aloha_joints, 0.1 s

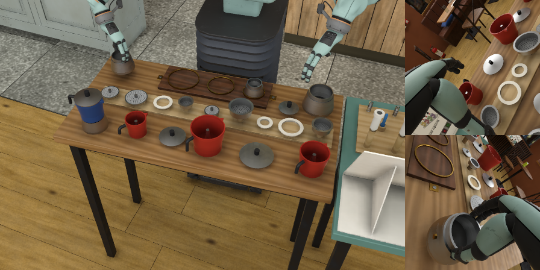R joints 16 101 -28 121 118 -37 -22, 394 -340 890, 0 0 -100, 65 76 0, 57, tips 13 5 105, 18 75 105, 3 75 105. L joints 44 98 -30 123 103 -63 41, 459 314 1011, 0 0 -100, -93 37 0, 81, tips 13 31 89, 18 -110 90, 3 -111 91. Torso joints 225. Base. Camera 1501 291 1788, -66 -20 -73, -28 96 -1
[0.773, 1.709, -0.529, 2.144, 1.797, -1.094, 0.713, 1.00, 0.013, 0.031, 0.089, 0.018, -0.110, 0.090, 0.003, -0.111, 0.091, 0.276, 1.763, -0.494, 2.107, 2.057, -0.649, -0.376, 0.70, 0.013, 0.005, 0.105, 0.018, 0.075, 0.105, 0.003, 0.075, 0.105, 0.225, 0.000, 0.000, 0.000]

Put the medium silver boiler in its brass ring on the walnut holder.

[0.773, 1.707, -0.530, 2.143, 1.797, -1.095, 0.713, 1.00, 0.013, 0.032, 0.089, 0.018, -0.110, 0.090, 0.003, -0.111, 0.091, 0.414, 1.693, -0.544, 2.226, 1.813, -0.727, -0.024, 0.52, 0.014, 0.024, 0.103, 0.017, 0.062, 0.105, 0.003, 0.068, 0.104, 0.225, 0.000, 0.000, 0.000]
